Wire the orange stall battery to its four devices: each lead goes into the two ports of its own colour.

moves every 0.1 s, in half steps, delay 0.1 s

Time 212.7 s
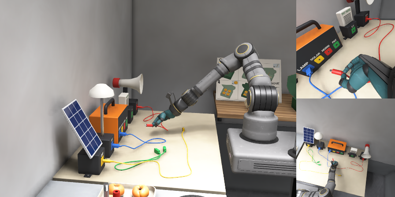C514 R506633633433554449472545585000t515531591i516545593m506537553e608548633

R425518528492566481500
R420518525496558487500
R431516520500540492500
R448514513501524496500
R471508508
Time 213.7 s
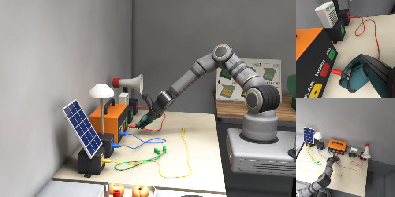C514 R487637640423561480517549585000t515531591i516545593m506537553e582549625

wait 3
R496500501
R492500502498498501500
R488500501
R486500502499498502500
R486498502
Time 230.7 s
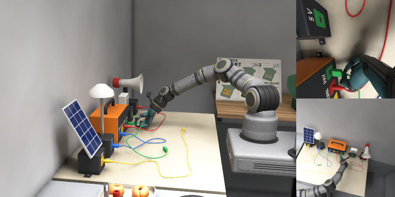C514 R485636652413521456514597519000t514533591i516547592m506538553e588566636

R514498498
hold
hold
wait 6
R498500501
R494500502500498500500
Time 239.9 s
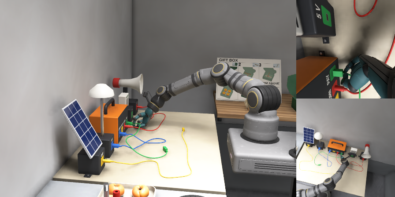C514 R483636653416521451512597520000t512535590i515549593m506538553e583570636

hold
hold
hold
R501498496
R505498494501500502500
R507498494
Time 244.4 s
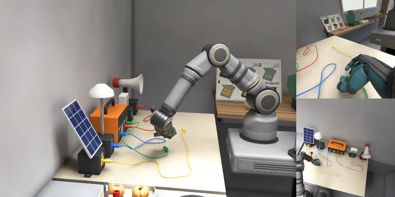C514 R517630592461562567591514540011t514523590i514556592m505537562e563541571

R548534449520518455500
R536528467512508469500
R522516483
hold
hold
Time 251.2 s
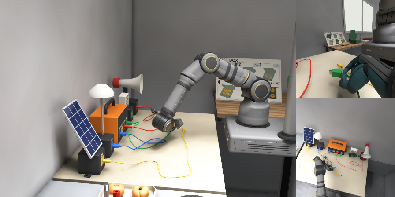C514 R529634635480561577592484536000t514530591i516544593m506538552e562554612

R492492507498498507500
R481486514496494514500
R468478528489484526500
R462474536485474535500
R459472545477464544500
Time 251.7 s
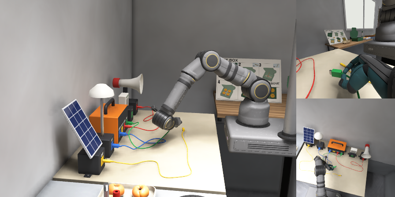C514 R527633637473561575592492539000t514530591i516544593m506538552e563551613

R460476549474458547500
R461482553466458549500t502515492i503486489
R466486554463460550500t503517490i504484487
R466490556456464550500t503519488i504482485
R469494557452468549500t503521486i505480483
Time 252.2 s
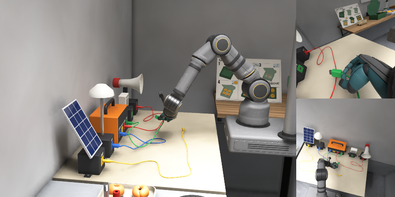C514 R516628646434557549573532561000t514530591i516544593m506538552e576535621

R469496559447470547500t504523484i506479480
R470498561446474545500t504524483i506478479
R472502556450476537500
R477506550454480530500e520498569
R482508547459482522500e521510602
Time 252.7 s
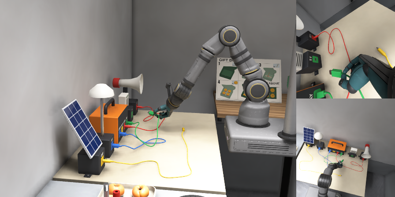C514 R508626658409540513541574553000t514530591i516544593m506538552e587527630

R480510547460480520500e532522632
R477508550462478519500
R473506551462476519500
R466506564461470517500
R459510583461458516500
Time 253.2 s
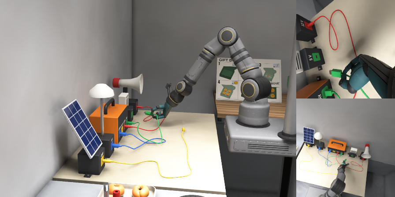C514 R504629667405528488523592533000t514530591i516544593m506538552e593532656

R454522599467452508500
R453532603479450500500
R459536583490462495500
R471534556498476492500
R484522530500488494500
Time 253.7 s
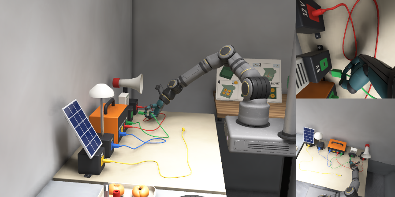C514 R496634684413519454512598518000t514530591i516544593m506538552e599557681

R491510513
Rt504522485i506479481
Rt503518488i504482485m500500499
Rt502514492i503486489
Rt502513493i503487491
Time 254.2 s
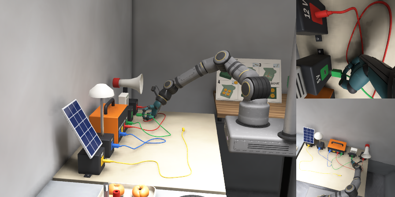C514 R494637688417522449514597519000t514530591i516544593m506538552e595562682

Rm500500501
hold
hold
R498500501
R494500500
R489498499
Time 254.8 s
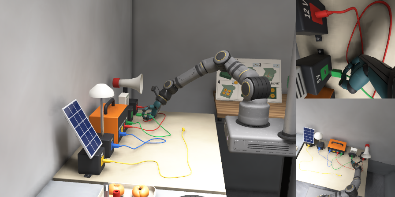C514 R494637688416522449514597519000t514530591i516544593m506538552e595562682

R485498500
R485498500
R485498500
R488498501
R488498501
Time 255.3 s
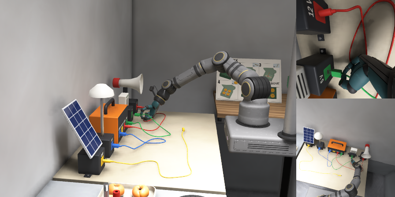C514 R491637688417522449514597519000t514530591i516544593m506538552e593563681

R488500501
hold
Rt502514492i503486489
Rt503516490i504484487
Rt503519488i504482485
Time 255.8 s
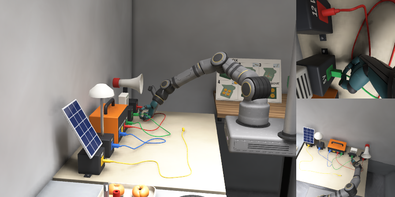C514 R490637688417522449514597519000t514530591i516544593m506538552e591564681

Rt504521486i505481483
Rt504523485i505479481
Rt504524483i506478479
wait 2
R494500500
R490500501
R485500500
R482500501
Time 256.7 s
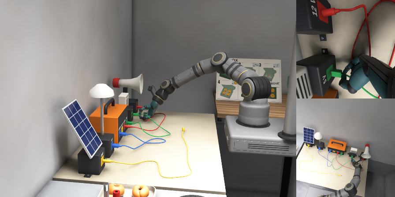C514 R489637688417522449514597519000t514530591i516544593m506538552e591564680

R479500500
R477498500500500500500
R475500499
R477498500
R473500501
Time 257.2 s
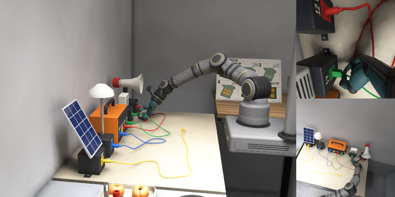C514 R488637688417522449514597519000t513530591i516544593m506538552e589565680

R471500500
R496502501500500500500
hold
hold
R496500499
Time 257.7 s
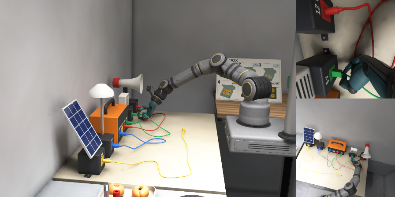C514 R488637688417522449514597519000t513530591i516544593m506538552e589565680

R494500500
hold
R496500499
R501498498
R506498498
hold
Rt505521485i506479481
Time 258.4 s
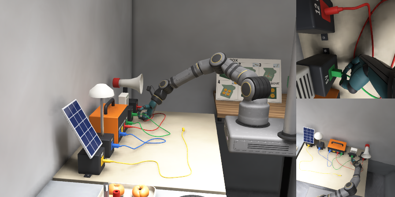C514 R488636688417522449514597519000t513531591i516544593m506538552e590564680

Rt504521486i505480482
Rt505523484i506478480
Rt505524482i506477478
Rt505523483i506478479
Rt503515490i503486487m500500502
R502500499t502501497i501502496m500498505
Rt501493500i499511499m500499507
Rt501491501i498512499
Rt500491501i498511501m500500505
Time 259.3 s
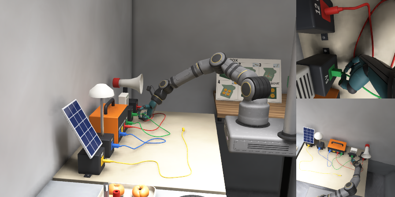C514 R488636688417522449514597519003t515528590i516549591m506536558e590564680

Rt500496500i498508500
Rt500500499
hold
Rt500501500m500500501
R502504501
R502502501m499500501
R506498500498502501500
R515488502495508506500i499504501
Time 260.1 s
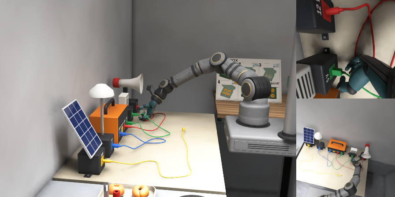C514 R488636688417522449514597519010t515523590i514556591m505536562e590564680

R529476498493520510500
R547462490488540516500
R561454474484558517500i500498500
R572456454489574512500i501496500m501500500
R579466435496580501500
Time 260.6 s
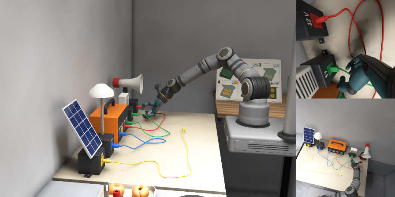C514 R494630687407513466509599511012t515523591i514559592m505536563e601556681

R585482419510578483500
R587492419520572469500
R576494432526558461500e431386304
R561488445526544461500e449426325
R552490450524536460500e471460377
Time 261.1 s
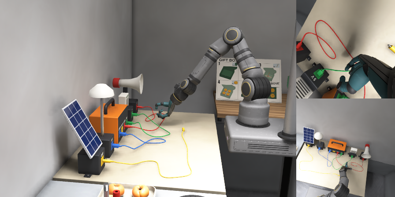C514 R512626673405523520526596510010t515523591i515556592m506536563e598529655

R552498443525532449500e478484425
R561510437525532436500e469504463
R565516431525530422500
R565520431524528416500
R563522436521528413500
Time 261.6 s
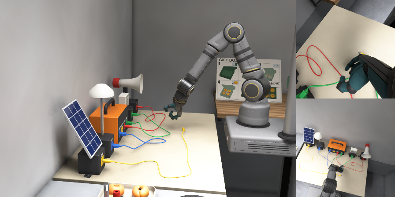C514 R526627663428549550563576516010t515523591i515556592m506536563e592525638

R561524443519528413500
R562530449515524416500
R564538454515520421500
R559538466511512437500
R547532476508504454500
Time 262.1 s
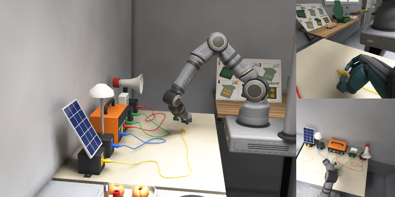C514 R542633651479570568597522507010t515523591i515556592m506536563e573539638

R530520487503500474500
R515510494
hold
R501500502
hold
